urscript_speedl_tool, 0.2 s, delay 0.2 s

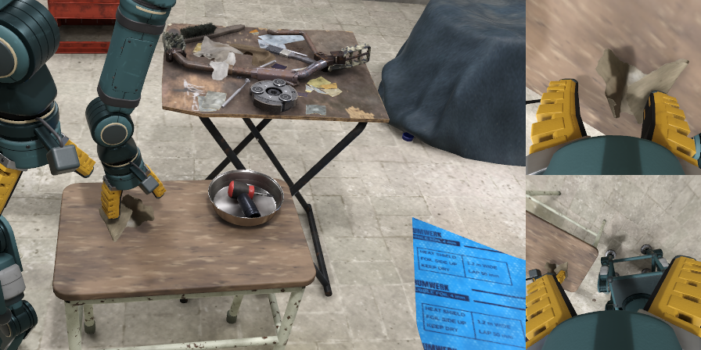R -210 491 561, 0 100 0, -63 0 -77, 87. L -156 789 909, 18 98 12, -82 22 -53, 65. Camera 1321, 7 61 79, 99 -11 0

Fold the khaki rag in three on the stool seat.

speedl(in_tool([0.000, 0.000, 0.000, 0.00, 0.00, 0.00]), a=5) # right
rq_move(1) # right
speedl(in_tool([-0.003, 0.003, 0.017, -0.06, 0.00, 0.00]), a=5) # left
rq_move(69) # left
